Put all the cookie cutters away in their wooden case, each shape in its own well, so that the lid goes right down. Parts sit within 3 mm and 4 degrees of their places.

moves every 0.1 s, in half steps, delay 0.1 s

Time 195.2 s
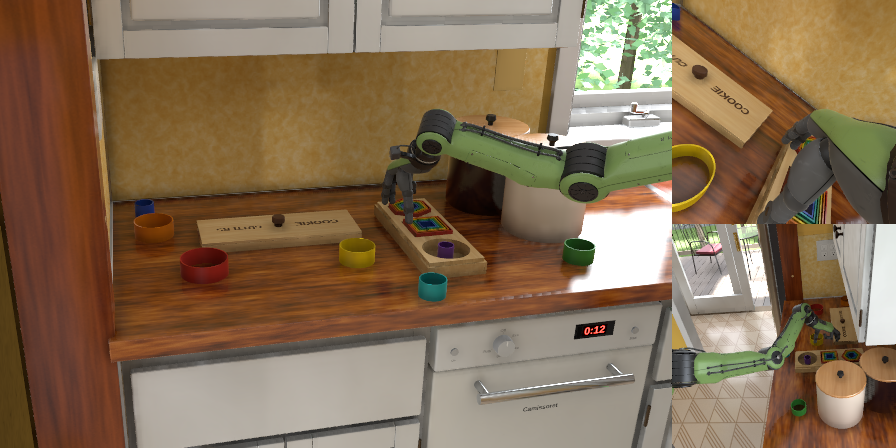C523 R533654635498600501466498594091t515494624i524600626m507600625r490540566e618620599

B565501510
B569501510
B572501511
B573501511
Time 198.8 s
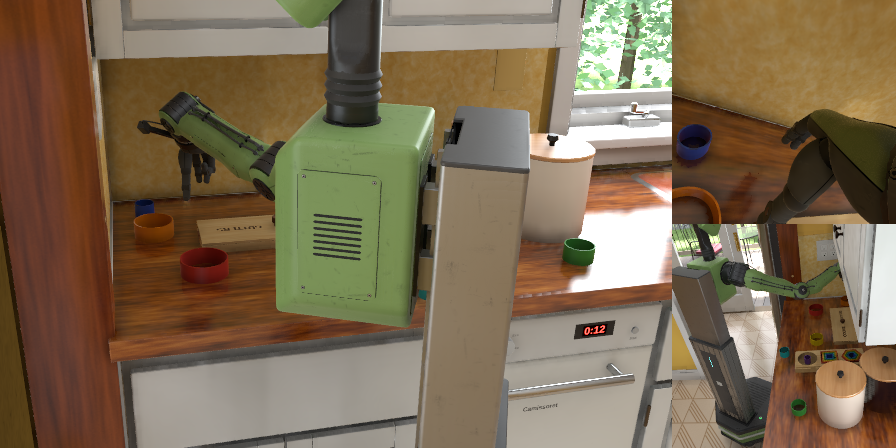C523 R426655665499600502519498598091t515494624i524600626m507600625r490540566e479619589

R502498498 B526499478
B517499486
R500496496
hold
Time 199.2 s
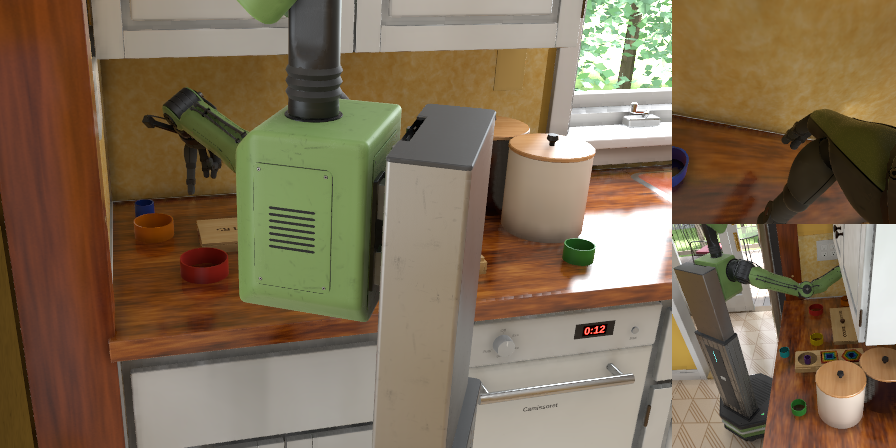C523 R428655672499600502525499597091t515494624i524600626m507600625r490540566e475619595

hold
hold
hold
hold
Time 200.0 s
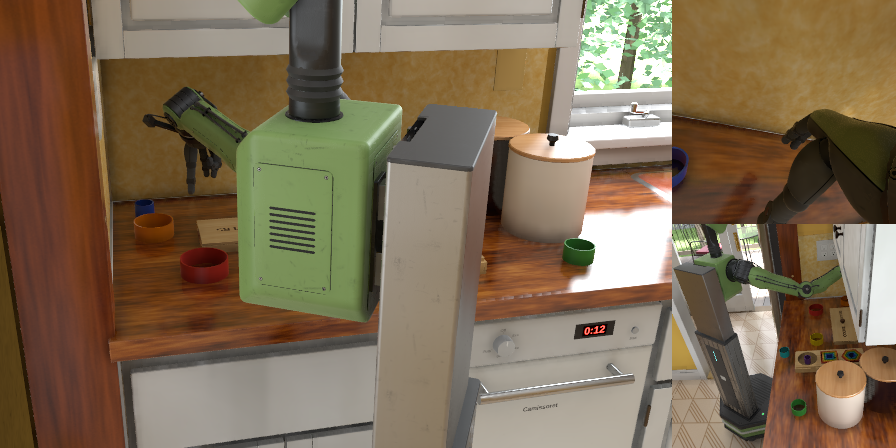C523 R428654672498600502525498597091t515494624i524599626m507600625r490540566e475620595

R447500495504502520500t500511500i500490500m500488500
R433502495507502525500t500510500i500490500m500494500
R425502494507502529500t500504500i500497500m500495500
R423500494507500531500t500503500i500497500m500496500
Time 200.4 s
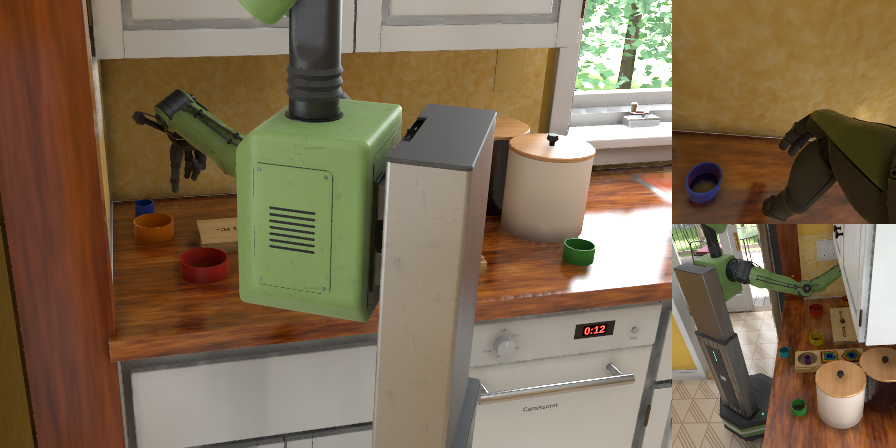C523 R416655671483598505526499597063t515508625i524585626m507587625r490540566e471620593

R423500494507498531500i500501500m500498500
R427502493507498529500t500506500i500497500m500497500r500500498
R439502494504498524500t500500499i500501500m500499500r501500500
R455500497504498518500t500504500i500498500m500497500
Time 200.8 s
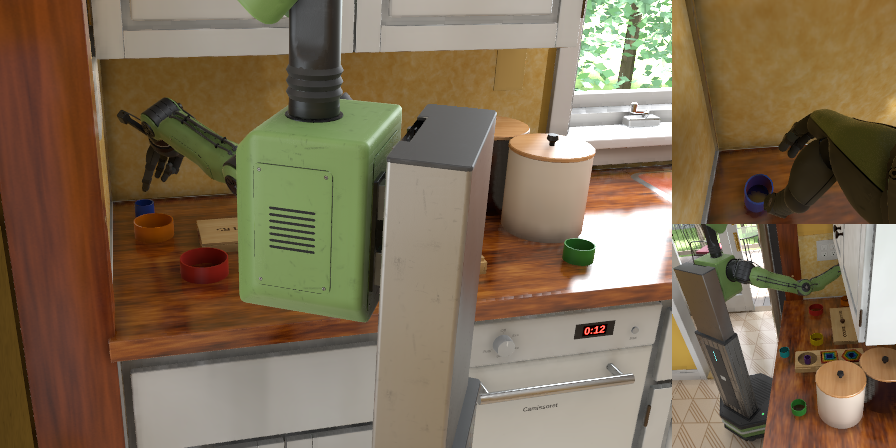C523 R400655670463592510525500597056t515512625i524584626m507583625r490540565e466620590

R478500498503498510500t500499500m500501500r500500501
Rm500501500
hold
R500500500
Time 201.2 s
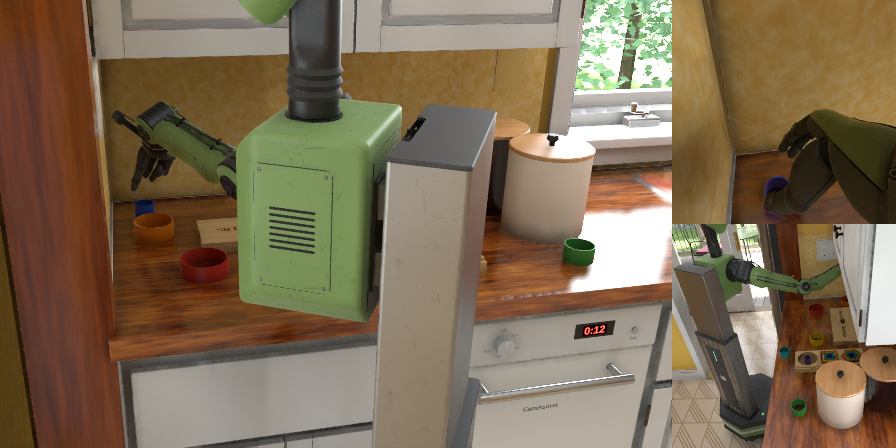C523 R396655670458590511524500597056t515512624i524583626m507583625r490540566e464620589

R500502500
R500516500
R502534500500498500500
R502546498
R502548498500496500500
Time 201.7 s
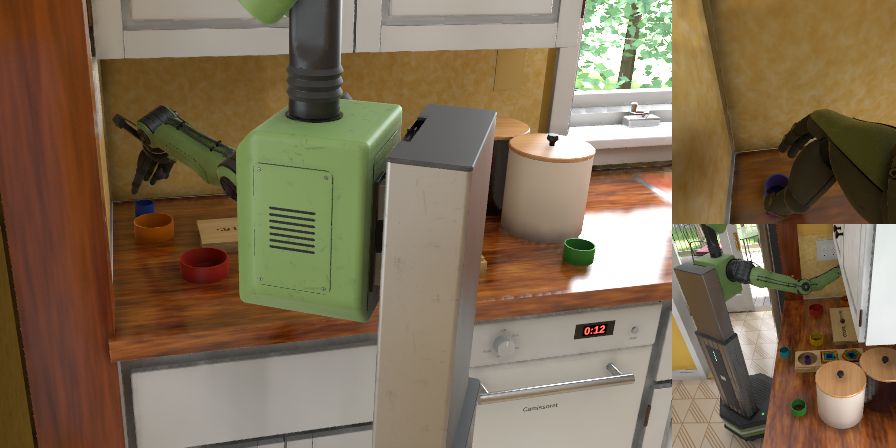C523 R396658670458590510524500597056t515511624i524583626m507583625r490540566e464621589

R500544500
R500536500500496500500
R500524500
R500516500
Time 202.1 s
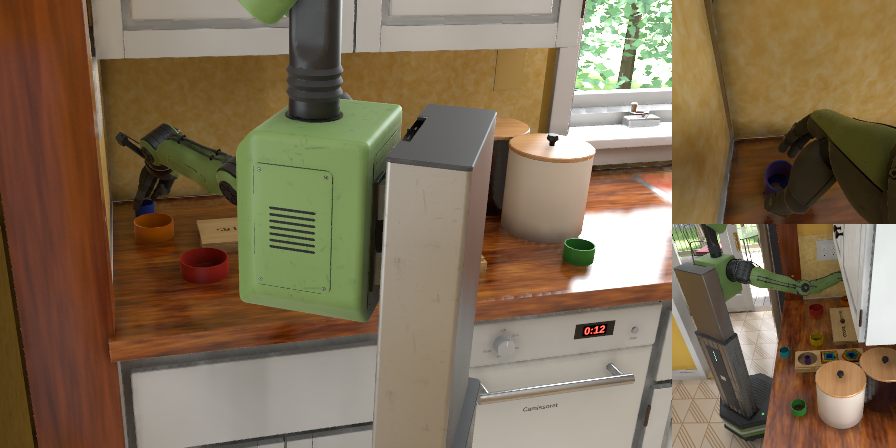C523 R396667670457590509521500598056t515511624i524583626m507583625r490540566e464622588

hold
hold
hold
Rt500505500i500496500m500495500
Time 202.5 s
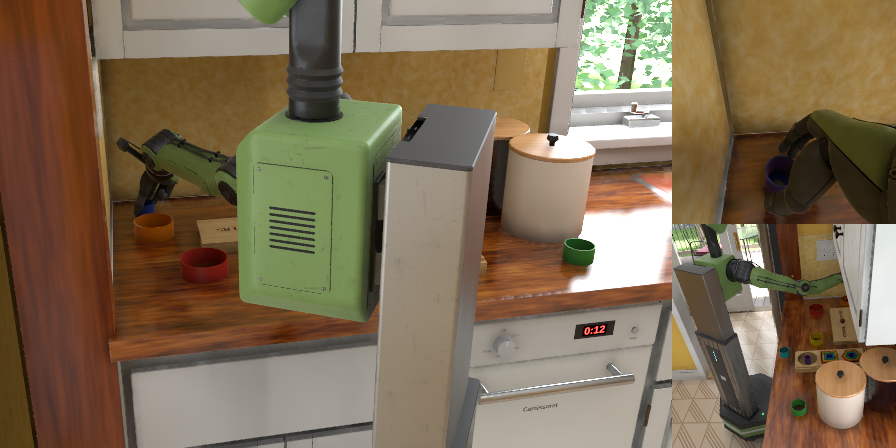C523 R396669670457590509521500598056t515511624i524583626m507583625r490540566e463622587

hold
Ri500495500m500495500
Rt500504500i500494500m500495500
Rt500504500i500494500m500495500
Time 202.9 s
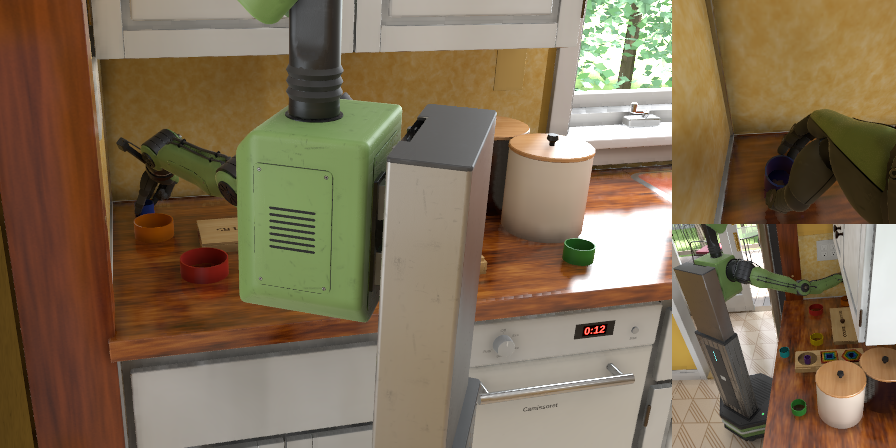C523 R396669670457590509521500598047t515516624i524578626m507577625r490540566e463622587

Rt500504500i500493500m500495500
Rt500504500i500493500m500495500
Rt500499500i500498499m500498500
Rt500505499i500497499m500499499
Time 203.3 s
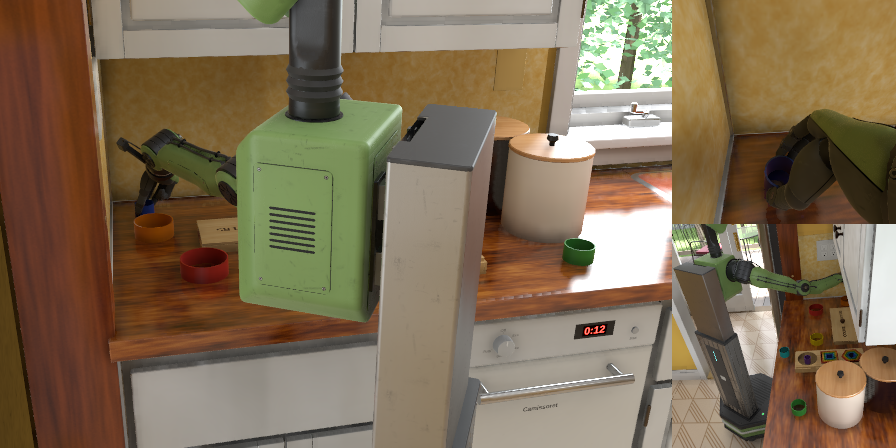C523 R396669670457590509521500598039t515518625i524571626m507572626r490540566e463622587

Rt500510498i499496499m500498499r500500498
Rt501514498i499494499m500496499r500500497
Rt501512498r500500497
R500494498t501512498i499492498m500494498r500500497
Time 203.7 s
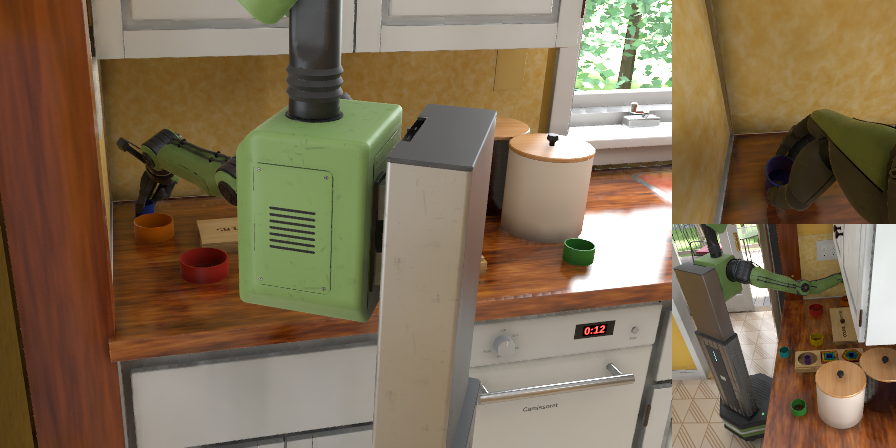C523 R396669670457590509521500598037t515520624i524571626m507572625r490540563e463622587

R500482498500502500500r500500497
R500466500r500500497
R500452500500504500500
R503448494500506500500i499493499r500501497
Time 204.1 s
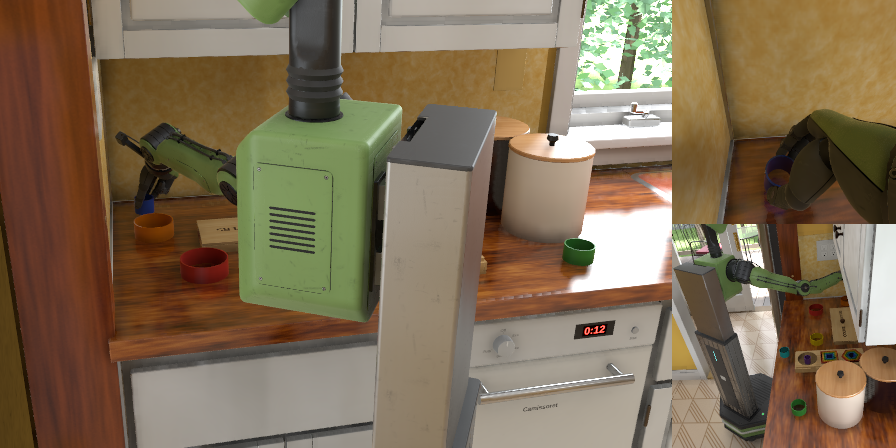C523 R396664670458590510522500598037t515519624i524571625m507572625r490540560e464622588

R508450481500508500500
R512464465500510500500
R519478448500510500500r500501499
R521490446500508500500
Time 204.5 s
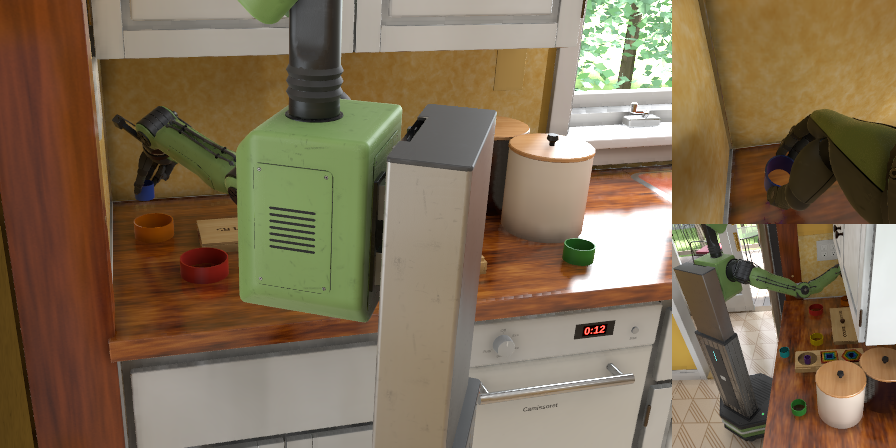C523 R398655665458590512528500596037t515519624i524571626m507572625r490541557e467624588

R516496456500506500500
R509498473r500501499
R503500488
hold
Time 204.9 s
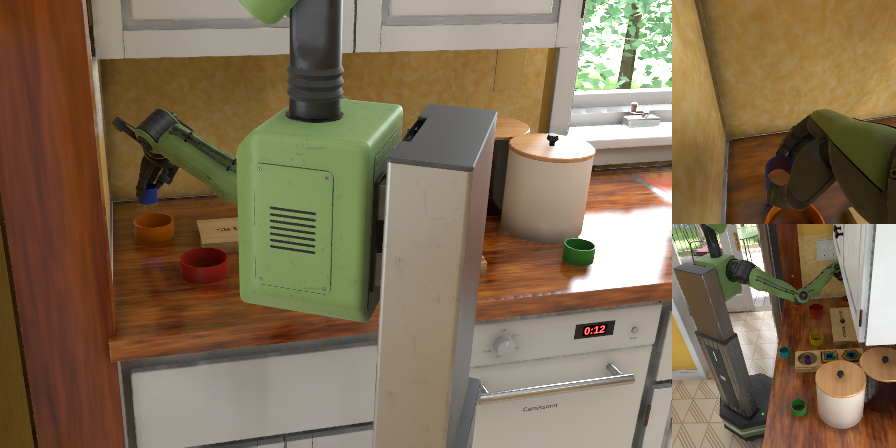C523 R401654657458590514532499595037t515519624i524571626m507572625r490543556e474631587

hold
R498500498498500500500
B500500500
R500500500 B496500500
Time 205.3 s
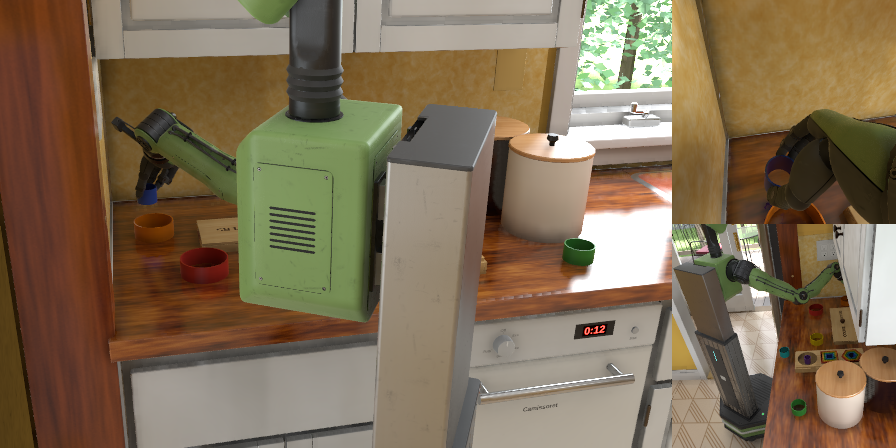C523 R401655657459590514532500595037t515519624i524571626m507572625r490543556e474631587

B489500498
B480500494
B472501488
B463501483
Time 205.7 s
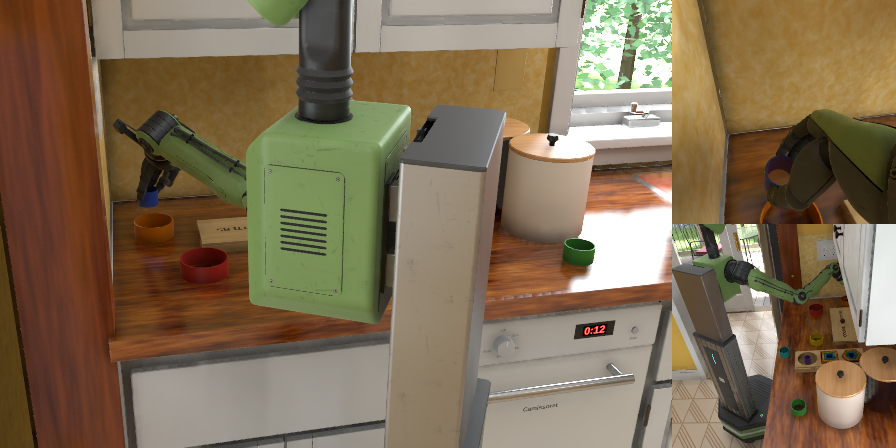C523 R403655655459590513531500595037t515519624i524571626m507572625r490543556e476631585

B456502481
B449502480
B443502480
B437503481
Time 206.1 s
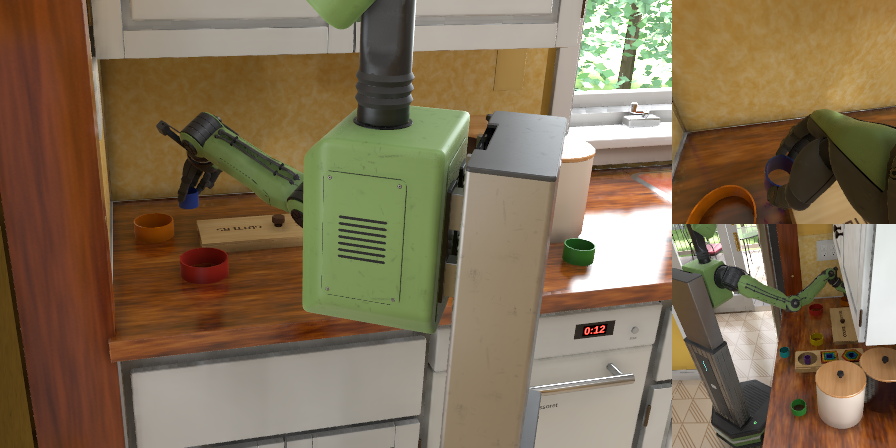C523 R428655653459590515534500594037t515519624i524571626m507572625r490543556e496631582

B433503480
B430503481
B427503484
B425503484
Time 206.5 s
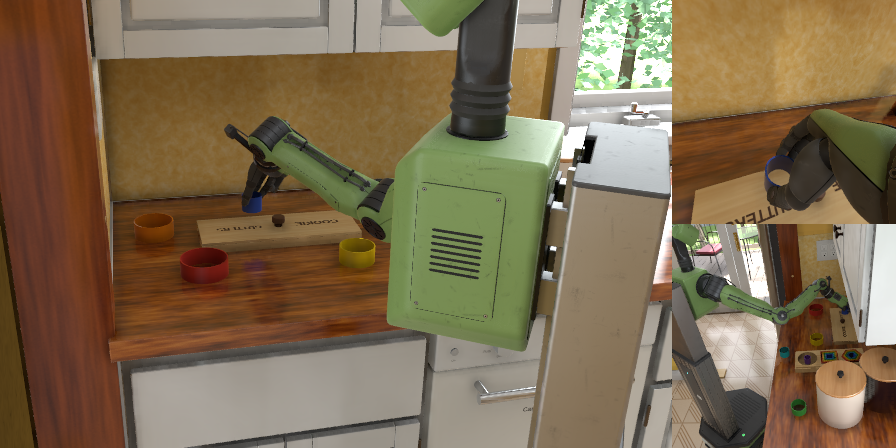C523 R464655649460590517539500592037t515519624i524571626m507572625r490543556e526631574

B424503485
B424503486
R500498498500500500500 B426503488
B428502489
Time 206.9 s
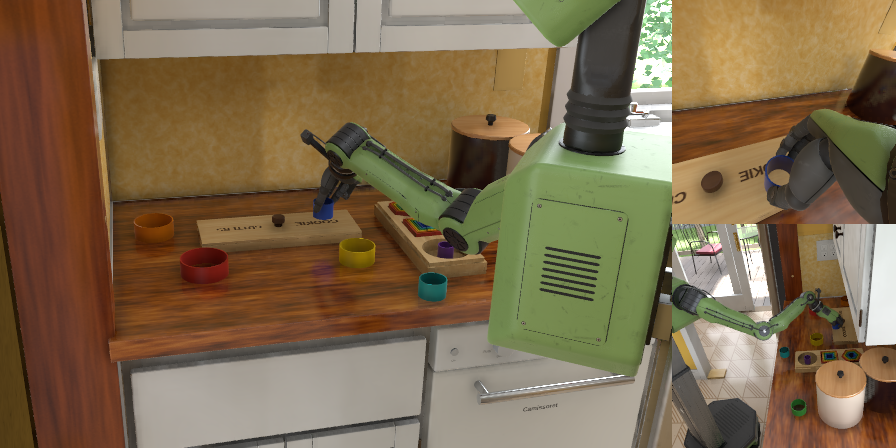C523 R502655642461590519543500590037t515519624i524571626m507572625r490543556e561631564

B432502490
B436502490
B441502490
B447502492
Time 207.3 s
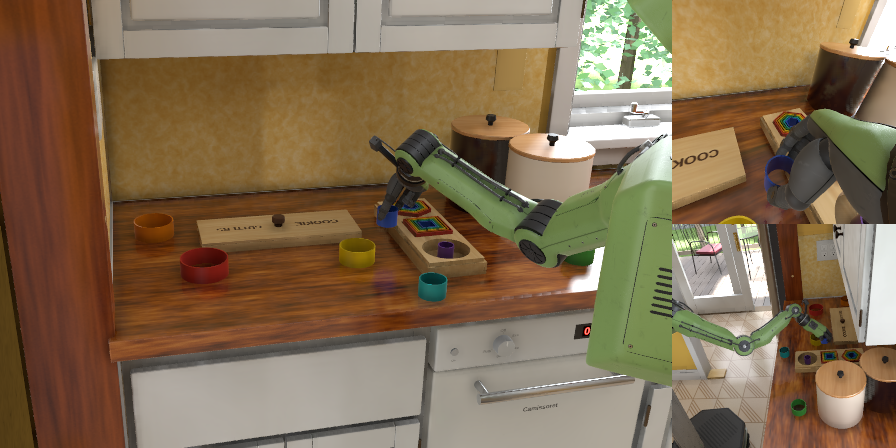C523 R534654633461590520547500588037t515519624i524571626m507572625r490543556e591631553

B453501494
B460501495
R498502500 B468501497
B477501497
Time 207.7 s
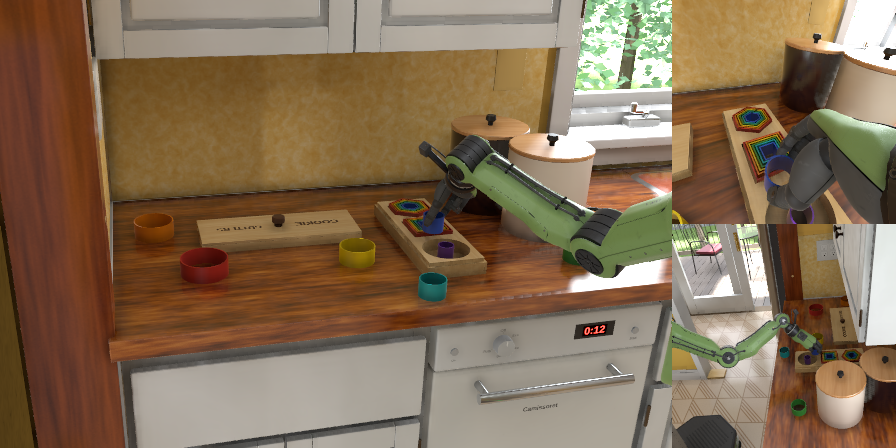C523 R556654627462590521549500587037t515519624i524571626m507572625r490543556e612631545

B485501500
B493501501
hold
hold
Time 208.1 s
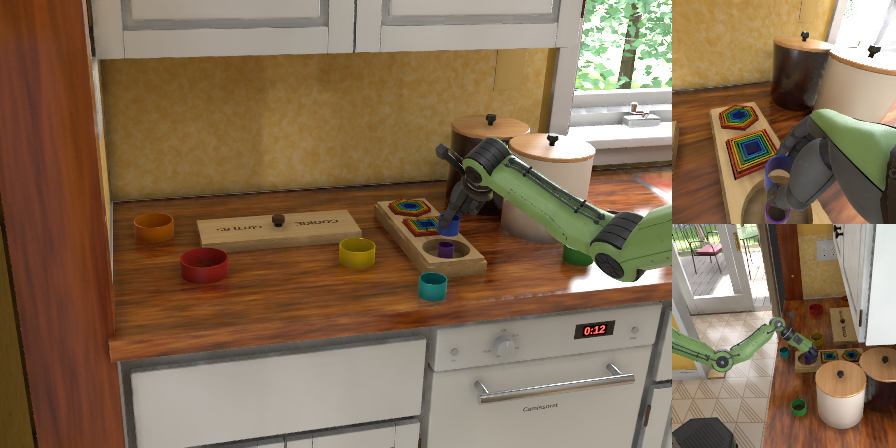C523 R561654624462590521549500587037t515519624i524571626m507572625r490543556e619631542

hold
hold
hold
hold
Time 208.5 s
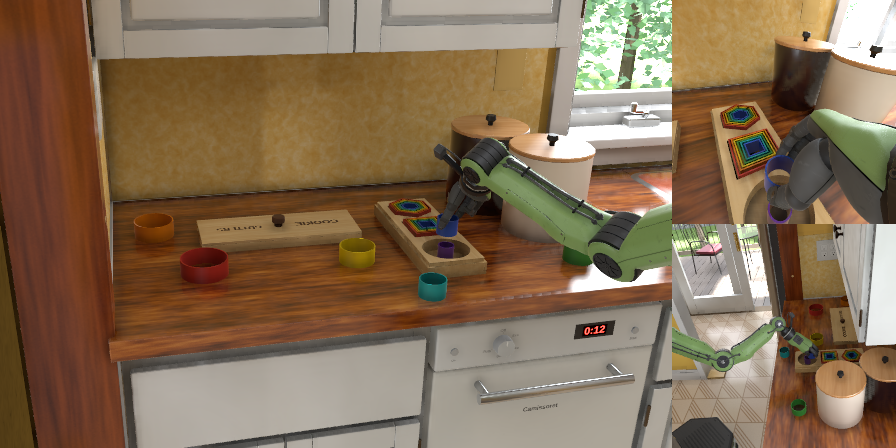C523 R561655624462590521549500587037t515519624i524571626m507572625r490543556e619631542

hold
Rt502512498m499495500
hold
hold
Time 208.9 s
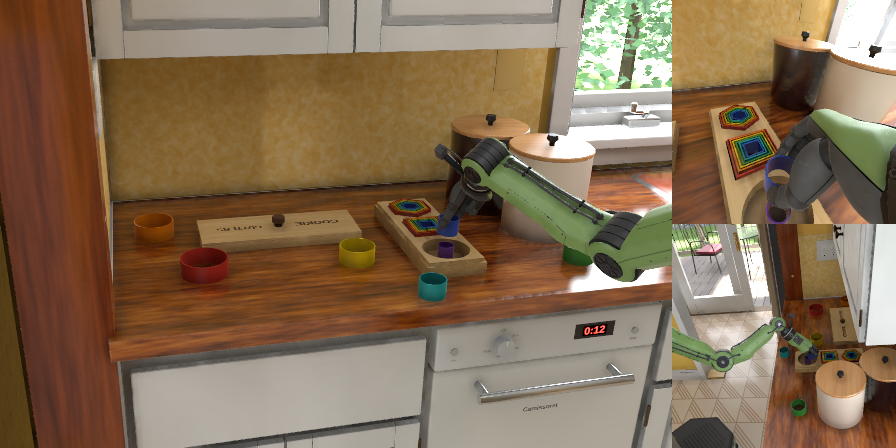C523 R561655625462590521549500587037t516519624i524571626m506572626r490543556e619631542

R496508476500498498500 B500500500
R492516457498496498500
R492518461
R496508480
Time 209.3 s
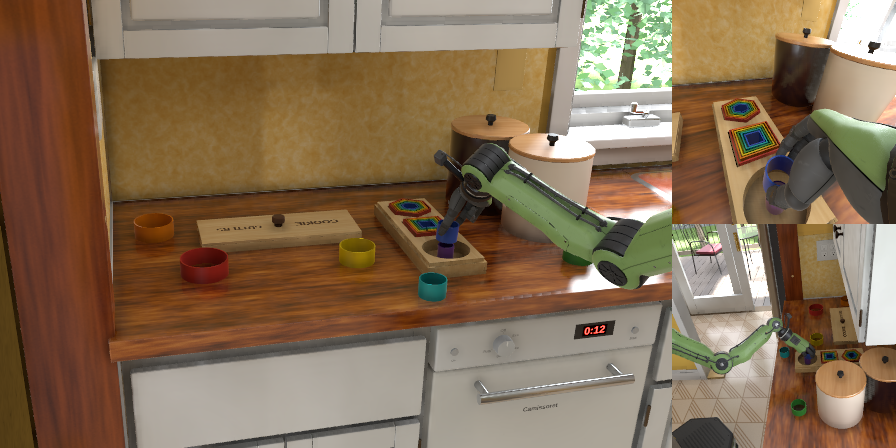C523 R560657619463591520548500588037t516519624i523571626m506571626r490543556e621633541

R497504494
hold
Rt500513498m500495498
hold
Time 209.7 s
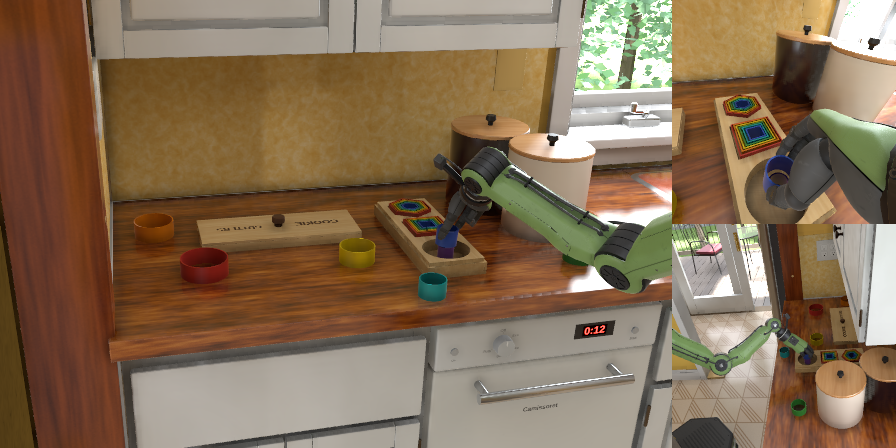C523 R560658618462591520548501588037t516519624i523571626m506571626r490543556e621634540

R500500500500498498500
R498500500499492492500
R496500500499488488500
R498510500499490490500
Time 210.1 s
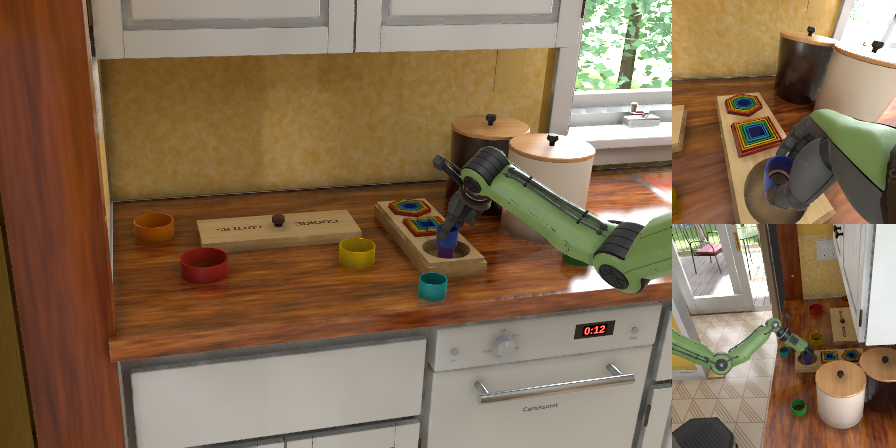C523 R560658618465592518545500590037t516519624i523571626m506571625r490543556e621634540

R500520500500494496500
R500530498
R500530500500498500500t499512498
R500526500500498500500
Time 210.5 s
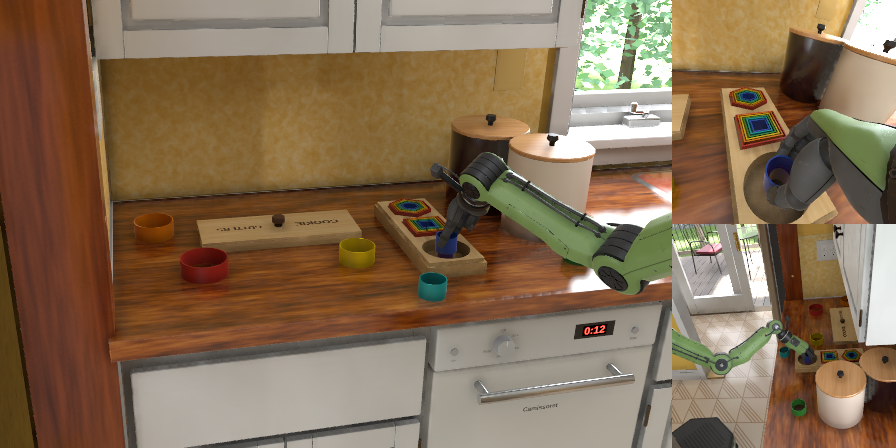C523 R560662618467593516541499591037t515519624i523571626m506571625r490543556e620635539

R500522500
R500518498500498500500
R500512500
hold
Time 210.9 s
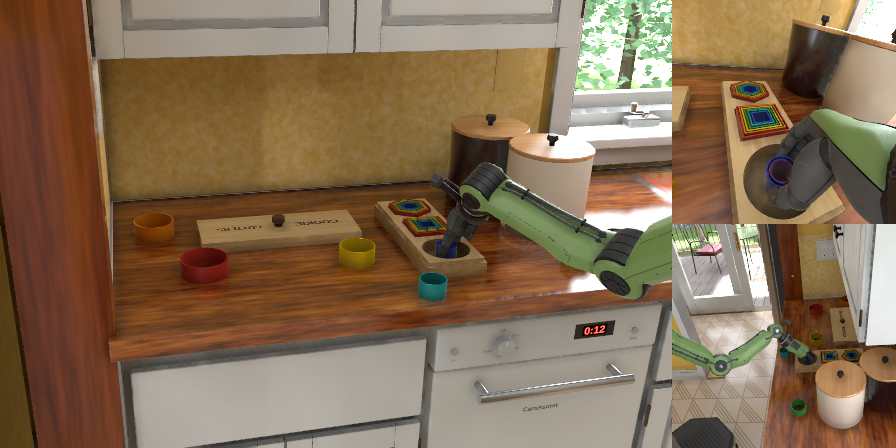C523 R560667618467593515539499592037t514519624i523571626m506572625r490543556e621636538

hold
hold
Rt501509499i500495499m500496499
Rt500503500i500498500m500499500
Rt500499500i500501500m500501500
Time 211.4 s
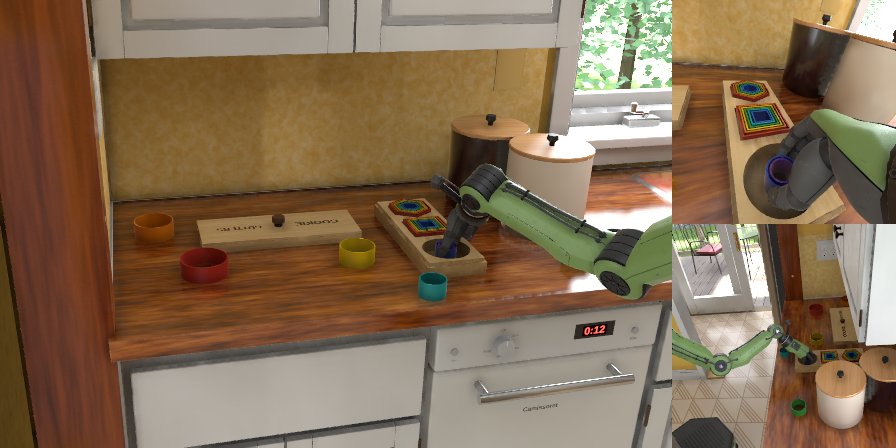C523 R560667618467593515539499592037t514519624i524571626m506572625r490543556e621636538

Rt500498500i500502500m500502500
Rt500497500i500503500m500503500
Rt500496500i500504500m500504500
Ri500507500m500505500r500498504
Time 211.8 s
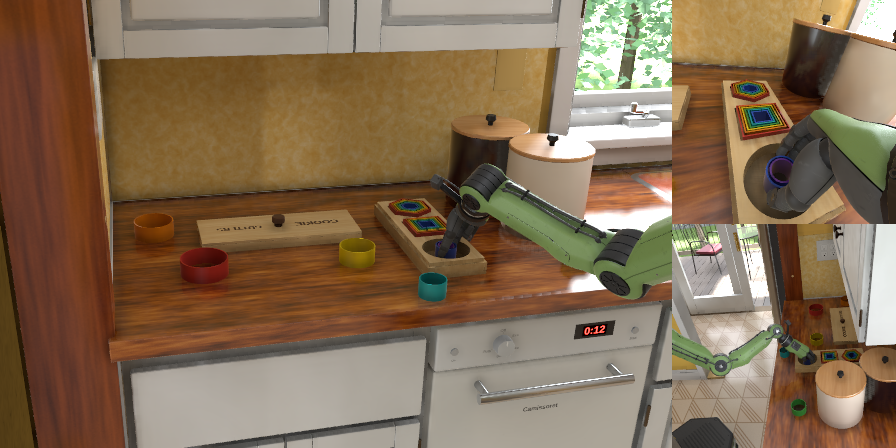C523 R560667618467593515539499592043t514516625i524573626m506575626r490543556e621636538

Rt501499500i500505500r500499505
Rr500499506
Rr500499506
hold
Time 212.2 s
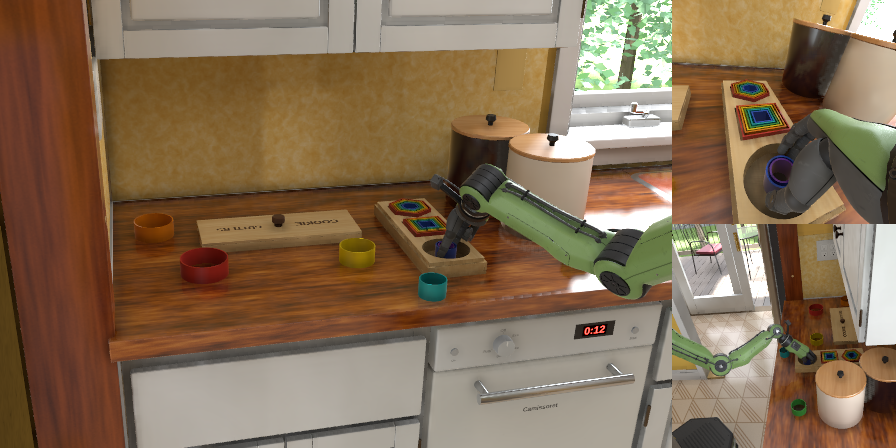C523 R560667618467593515539499592050t515514625i524579626m506579626r490541562e621636538

R500490498r500499503
R500478498500502500500
R500464500500504500500
R500456498
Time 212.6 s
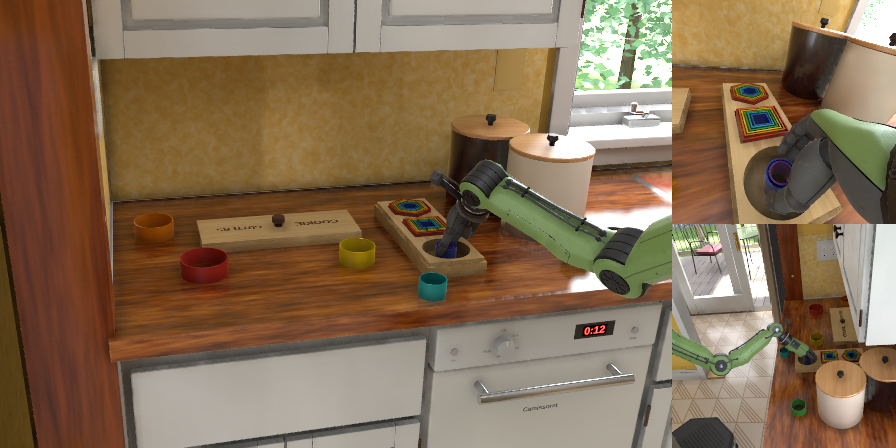C523 R560664618467593516540499592050t515514625i524579626m506579626r490540566e621636538

R494456484500498496500
R489460469497492490500
R483472451492484485500
R480484440492476481500
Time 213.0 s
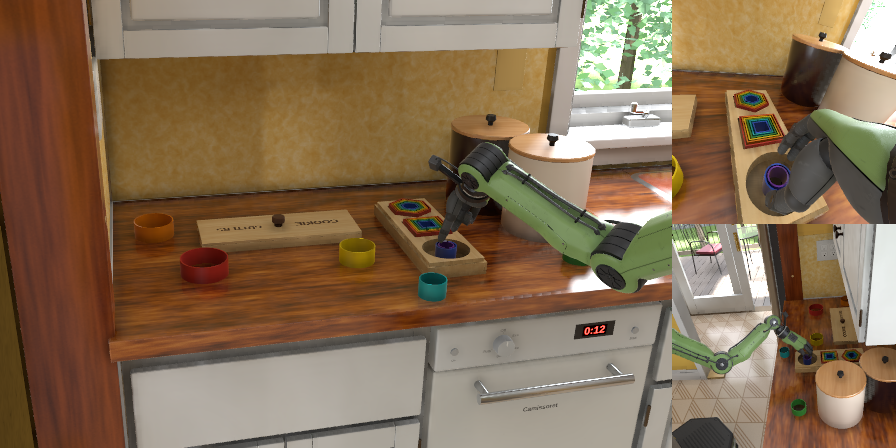C523 R559656614470594514537498593050t515514625i524579626m506579626r490540566e620634539

R477494436494472481500
R478498438494470481500
R480500444494470482500
R480500446496470482500
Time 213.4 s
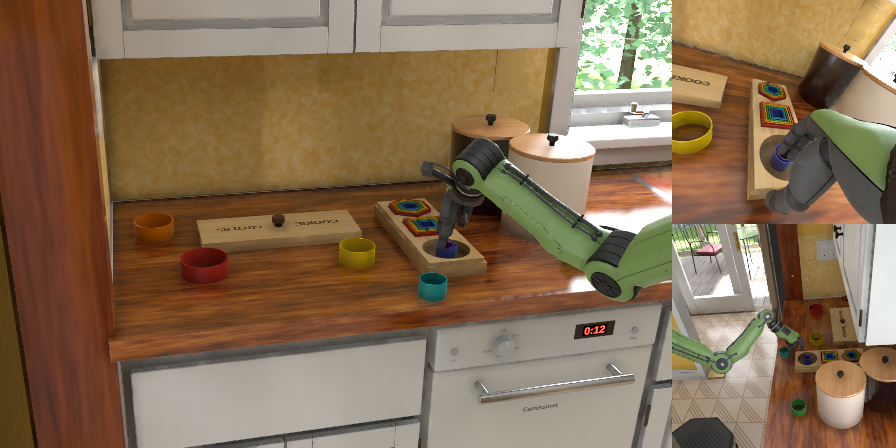C523 R555654601482598504518499598050t515514625i524579626m506579626r490540566e617637537

R481500450498468484500
R481498450498468484500
R481498454499468486500
R483500455501468486500
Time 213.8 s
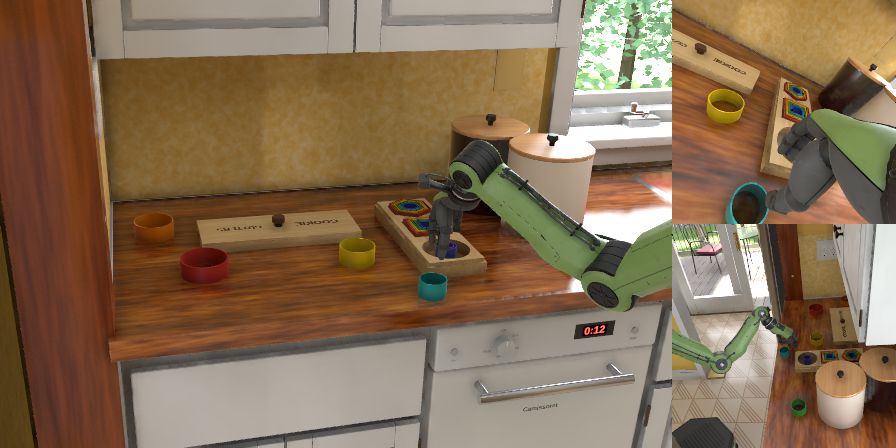C523 R552654590493600500496499600050t515514625i524579626m506579626r490540566e615640533

R486502463501474488500
R491500475501482492500
R495500486500490496500
R497500494
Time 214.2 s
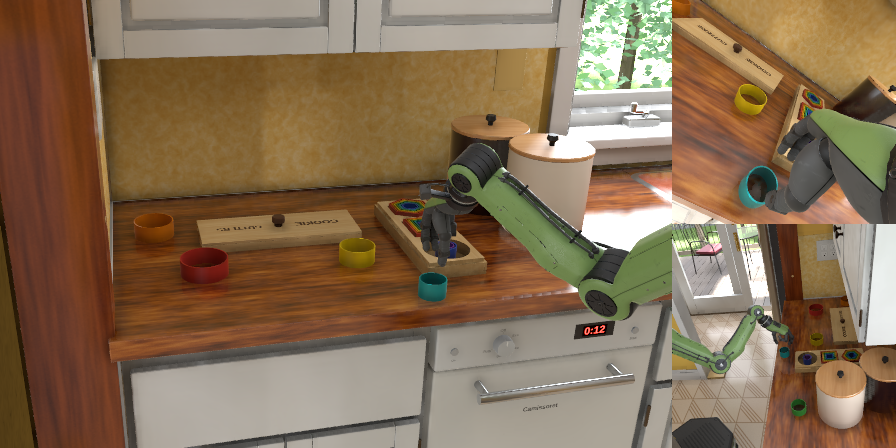C523 R550654584500600500479500598050t515514625i524579626m506579626r490540566e613642531

hold
hold
R498508500t500497500i500504500m501504500
R498516500t500491500i500509500m501509500
R498520500500498500500t500492500
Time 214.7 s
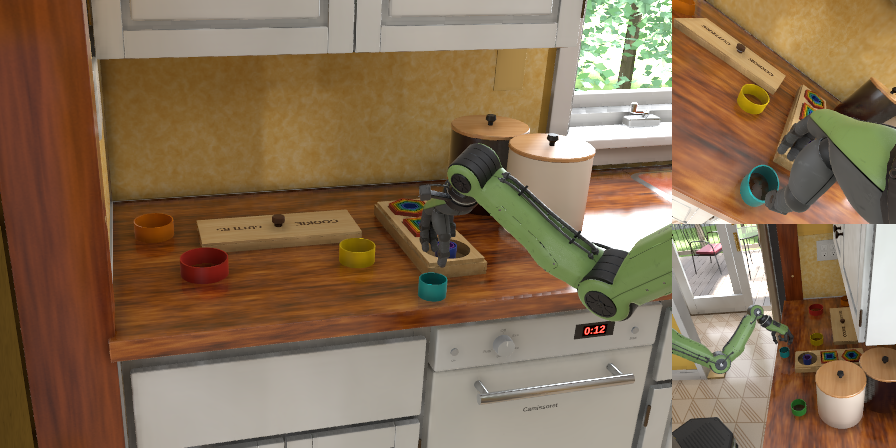C523 R550655584500600500478500598051t515514625i524580626m506580626r490540566e613642530

R498520500
R500530500500498500500
R500542500500498500500
R500542500500496500500
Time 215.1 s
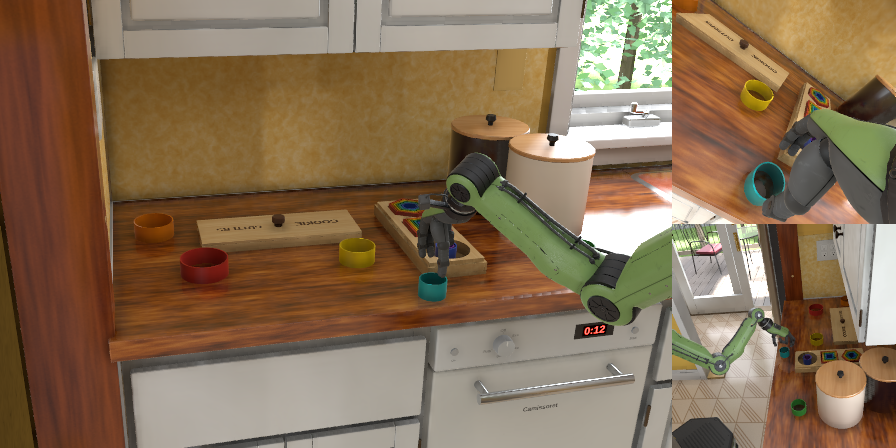C523 R549660584500600500477500597067t515506625i524588626m507588626r490540566e614644529

R498534500
R500524498
R500516498500498500500
R500508500
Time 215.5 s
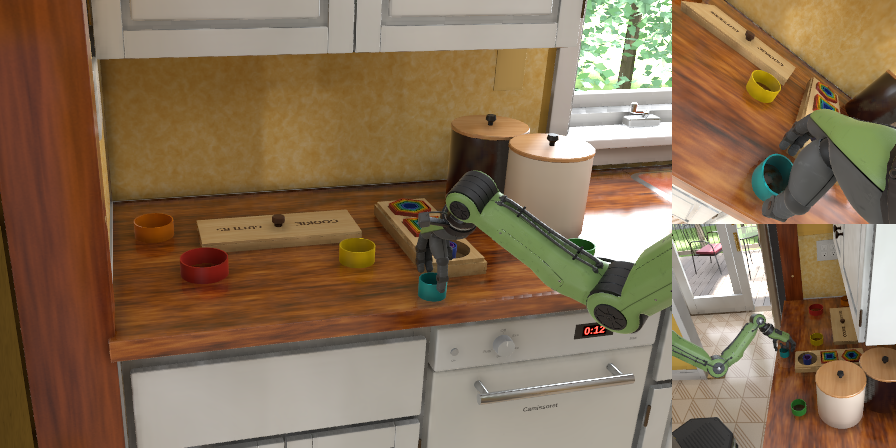C523 R549667584500600500476500597067t515506625i524588626m507588626r490540566e616646527

hold
R500500500
hold
Rt500504500i500498500m500496500
Rt500505500i500497500m500495500
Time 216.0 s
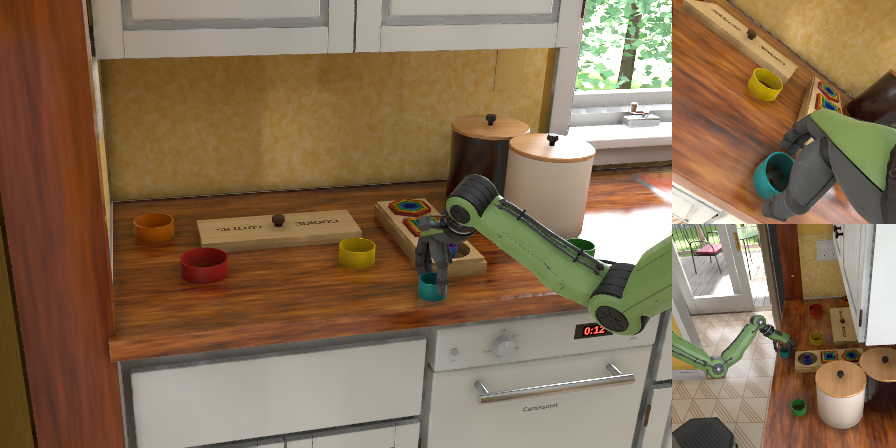C523 R549668584500600500475500597067t515506625i524588626m507588626r490540566e616646527

Rm500495500
Rt500504500i500497500m500495500
Rt500504500i500497500m500495500
Ri500496500m500494500
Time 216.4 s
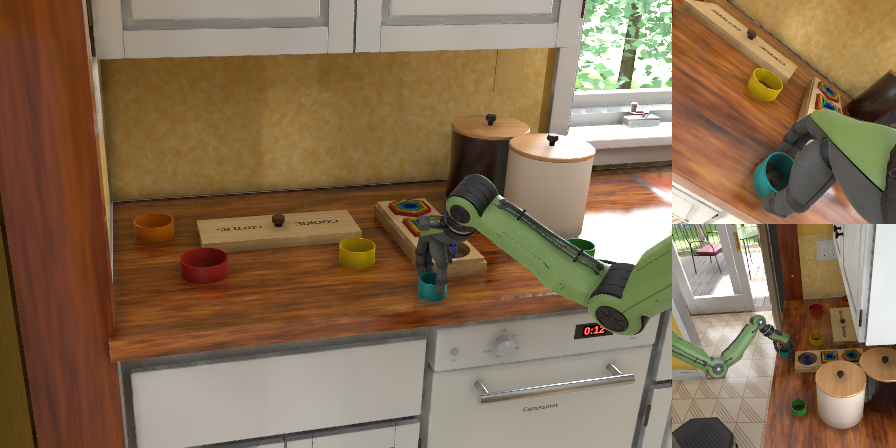C523 R549668584500600500475500597056t515512625i524584626m507581626r490540566e616646527

Rt500503500i500496500m500494500
Rt500499500i500496500m500499500
Ri500495500
Ri500494499
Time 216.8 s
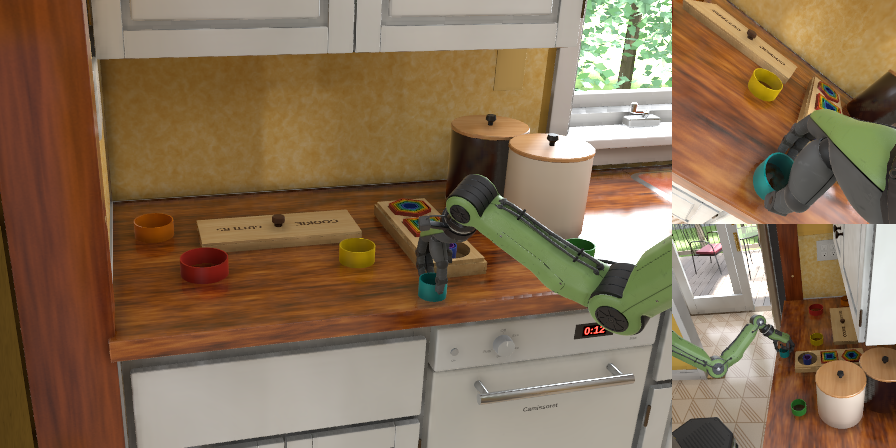C523 R549668584500600500475500597051t515512625i524579626m507577626r490540566e616646527

Ri500494500
Ri500499500m500499500
Rt500506500i500499500m500496499
Rt501511499i499497499m499495498r500500497
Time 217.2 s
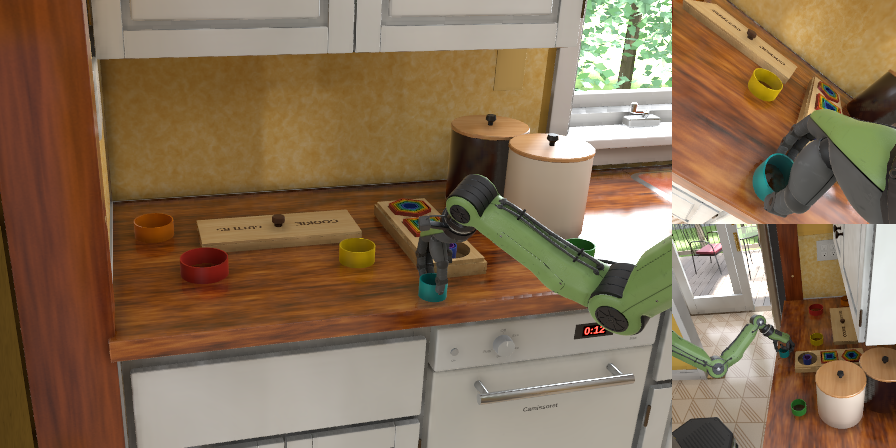C523 R549668584500600500475500597050t515511625i524575626m507577626r490540566e616646527

R500498500t501513498i499494499m499494498
R500488500r500500497
R500476498500502500500t500512499i500493499m500493499r500500497
R500462498500504502500
